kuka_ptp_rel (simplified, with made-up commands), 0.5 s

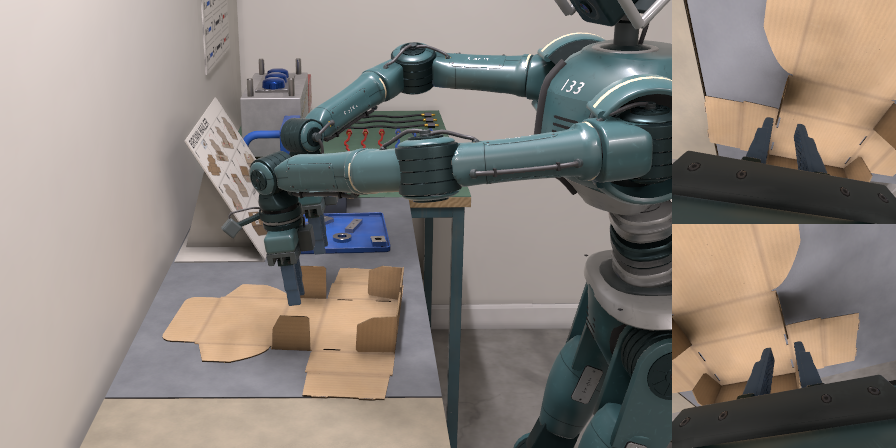R joints 94 21 -110 70 -74 78 -129, 528 -117 114, -14 2 -99, -9 -100 -1, 28. L joints 87 10 -102 53 -80 84 -144, 561 85 104, -14 1 -99, -9 -100 0, 29. Torso joints 477. Base. Camera 448 1487 727, 3 -94 -34, -100 -3 -2

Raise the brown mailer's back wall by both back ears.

R: PTP_REL {A1 -0.02, A2 0.02, A3 0.00, A4 -0.04, A5 0.01, A6 -0.01, A7 -0.07}
L: PTP_REL {A1 -1.90, A2 -7.95, A3 0.62, A4 -18.31, A5 1.34, A6 3.94, A7 -10.15}
L: GRIP(27.6)
